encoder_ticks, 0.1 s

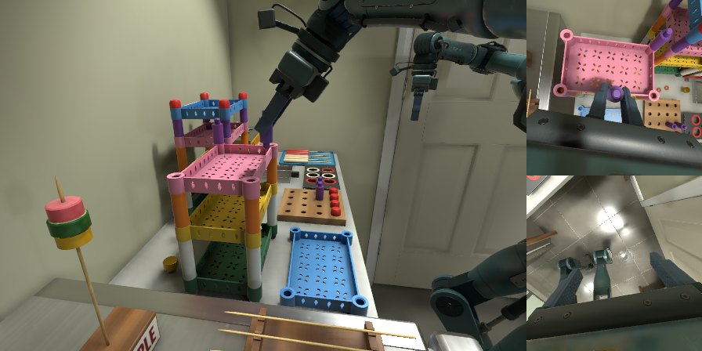R joints 111 72 -96 126 -76 98 -126, 347 -288 234, 0 0 -100, 0 -100 0, 110. L joints 111 61 -97 99 -105 76 50, 569 339 291, 56 10 -82, 17 -98 0, 21. Torso joints 341. Base. Camera 348 751 379, 45 -82 -36, -88 -48 -2
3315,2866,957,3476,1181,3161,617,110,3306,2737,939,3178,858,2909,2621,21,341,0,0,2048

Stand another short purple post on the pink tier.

3315,2866,956,3476,1181,3161,617,110,3307,2760,925,3081,883,2869,2504,0,341,0,0,2048
